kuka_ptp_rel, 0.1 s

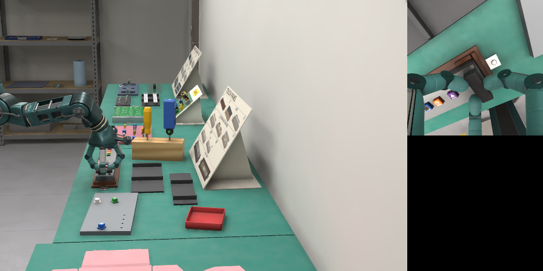R joints 9 25 78 28 -74 135, 572 -27 45, 0 0 -100, -81 -59 0, 23, tips 0 -19 134, 18 11 136, -16 9 135. Torso joints 709. Base. Camera 903 -1747 638, -1 97 -26, 100 1 1

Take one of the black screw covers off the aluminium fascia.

PTP_REL {A1 0.03, A2 0.04, A3 -0.05, A4 0.07, A5 0.01, A6 -0.02}
GRIP(7.5)
